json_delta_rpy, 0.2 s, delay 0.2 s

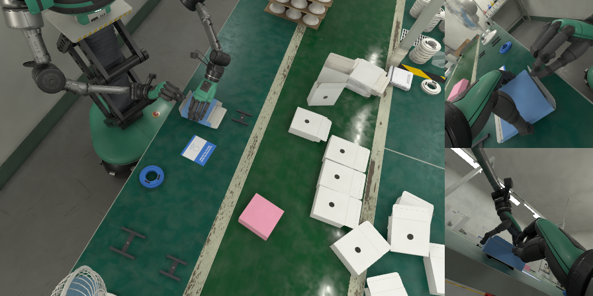R 451 40 57, 90 34 -27, 25 10 96, 0, tips 15 36 124, 16 57 125, 6 44 74, -10 40 66, -21 39 59. L 517 69 31, -3 -8 -100, -24 97 -7, 96, tips 14 18 119, 20 -111 122, 5 -108 124, -13 -109 120, -28 -103 103. Base. Camera 1069 -484 1039, -30 41 -86, 74 67 6

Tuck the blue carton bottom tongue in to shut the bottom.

{"right": {"position": {"x": 4.5, "y": 1.6, "z": 2.3}, "rotation": {"roll": 0.5, "pitch": -1.0, "yaw": 0.0}}}
